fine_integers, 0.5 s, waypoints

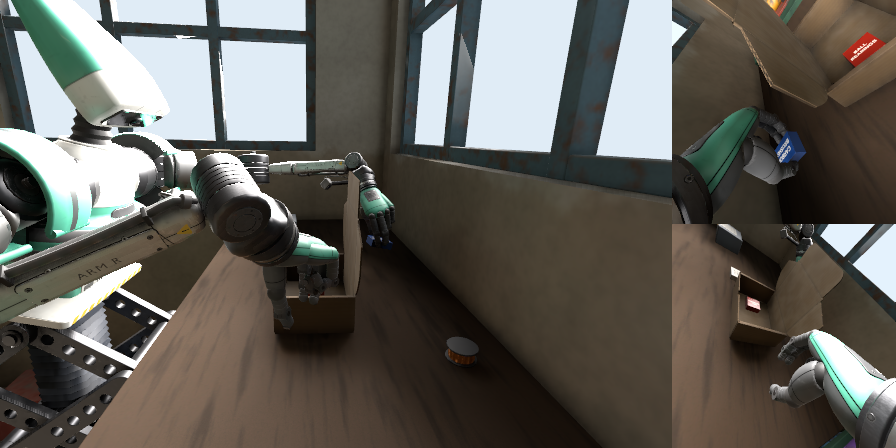R 495 -292 135, 7 15 -99, 50 85 17, 40, tips 15 19 124, 23 74 125, 6 75 125, -10 40 66, -21 39 60. L 696 131 94, 25 3 -97, -14 99 0, 35, tips 15 -19 124, 23 -69 125, 6 -69 125, -10 -40 59, -21 -40 53. Base. Camera 509 -704 360, 8 96 -25, 100 -8 2
49510,-29238,13486,8043,29933,2578,4036,1484,1894,12436,2338,7408,12506,648,7453,12545,-987,4048,6629,-2147,3928,5977,69636,13148,9442,-2029,28766,212,3487,1538,-1911,12446,2320,-6932,12518,578,-6866,12536,-954,-3984,5862,-2107,-3987,5304,0,0,0

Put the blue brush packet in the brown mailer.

49485,-29236,13514,8042,29927,2578,4075,1493,1904,12438,2336,7420,12506,590,7434,12489,-994,4079,6635,-2126,3938,5978,62299,20115,12204,-1615,28795,116,1993,1638,-3398,12189,2273,-6338,12404,562,-6187,12314,-1051,-4157,5638,-2111,-4097,5125,-16,-2,1
